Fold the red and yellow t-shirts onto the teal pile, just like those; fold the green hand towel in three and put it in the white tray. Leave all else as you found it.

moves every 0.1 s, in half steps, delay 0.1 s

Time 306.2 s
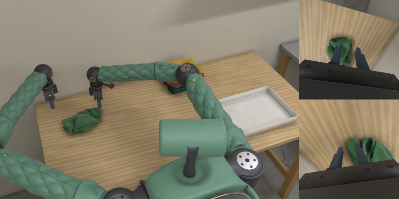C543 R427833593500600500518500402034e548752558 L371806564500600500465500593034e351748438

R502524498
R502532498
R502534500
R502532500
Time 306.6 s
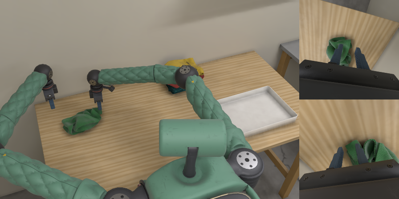C543 R427840593500600500518500402034e547756558 L371806564500600500465500593034e351748438

R502524500
R502514498
R502504498
hold
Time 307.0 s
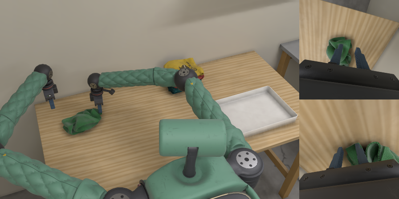C543 R427844593500600500518500402034e547759558 L371806564500600500465500593034e351748438

hold
R503496497500500502466
R505498495e485510495
R505498495
R503496493
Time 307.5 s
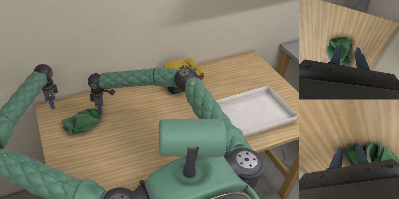C543 R427844593500600500518500402020e547758558 L371806564500600500465500593034e351748438

R503498493
R503498493
hold
R503496495
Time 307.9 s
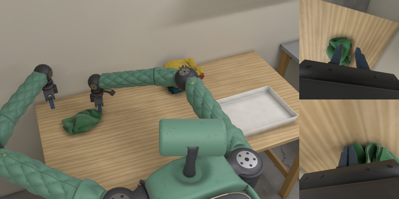C543 R427844592500600500518500402002e547758558 L371806564500600500465500593034e351748438

R505498493
R505498493
R503498493
R503496495
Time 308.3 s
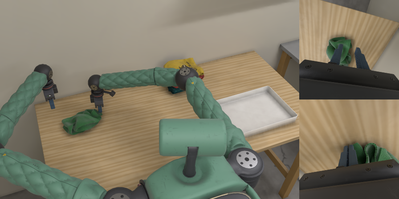C543 R428844591500600500518500402002e548758559 L371806564500600500465500593034e351748438

R503498495
hold
hold
hold
R502486498
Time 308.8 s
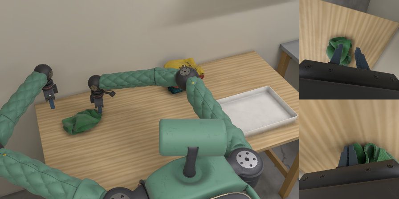C543 R428845590500600500518500402002e548758559 L371806564500600500465500593034e351748438

R502474498
R503458495
R505450495
R503446493500500498500e482482492
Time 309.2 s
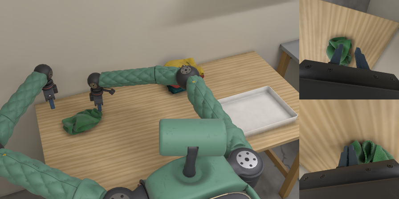C543 R428837590499600500518500402002e549754559 L371806564500600500465500593034e351748438

R503446493
R502444491
R504448491
R504446491
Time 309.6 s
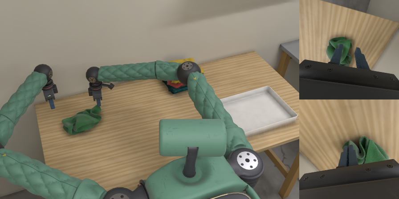C543 R428827588500600500518500402002e550748558 L371806564500600500465500593034e351748438

R506448490e487486495
R506452490
R504458489
R504468491498500500500
